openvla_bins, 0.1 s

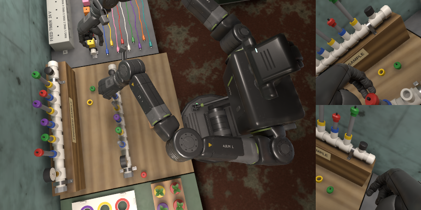R -270 -256 883, 4 50 87, -98 17 -5, 25, tips 16 19 124, 15 75 125, 6 44 74, -10 41 66, -21 39 59. L -195 -61 895, -1 28 96, 98 -18 6, 17, tips 14 -31 123, 24 -62 125, 6 -63 125, -10 -43 56, -22 -42 50. Base. Camera 991, 0 -28 -96

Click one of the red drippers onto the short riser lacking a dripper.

128 128 128 128 128 128 68 128 128 128 128 128 128 128 128 128 128 128 128 128 128 128 128 128 129 128 128 128 5 128 128 128 128 128 128 128 128 128 128 128 128 128 128 128 128 128 128
